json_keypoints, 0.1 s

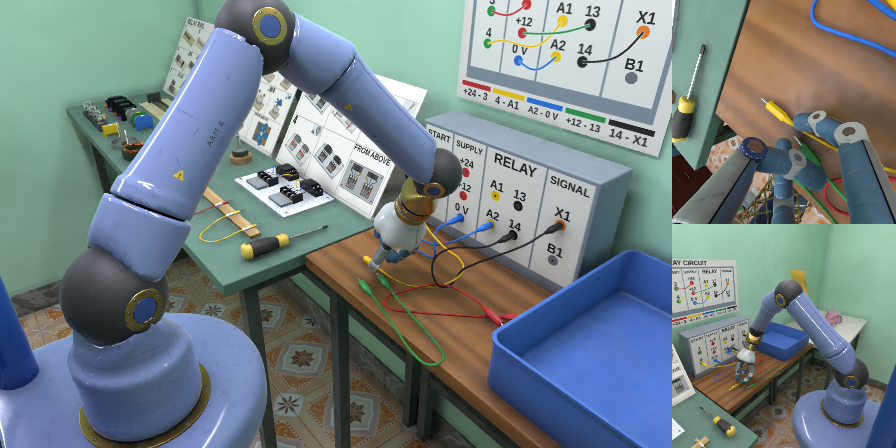R 530 71 38, 5 52 -86, -9 -85 -52, 29, tips 0 29 103, 17 10 146, -17 9 146. Base. Camera -34 -523 582, 53 68 -50, 78 -62 -2
{"arm": {"points": [524.8, 9.5, 140.3, 532.7, 92.0, 50.2, 528.2, 50.6, 25.0], "thumb": [0.0, 28.6, 102.7], "index": [16.7, 9.7, 146.3], "middle": [-16.7, 9.2, 146.1]}, "base": [0.0, 0.0, 0.000]}

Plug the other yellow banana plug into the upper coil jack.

{"arm": {"points": [524.3, 20.4, 129.0, 532.1, 103.0, 38.9, 527.5, 61.8, 13.8], "thumb": [0.0, 28.6, 102.0], "index": [16.6, 9.7, 146.4], "middle": [-17.3, 9.9, 145.4]}}
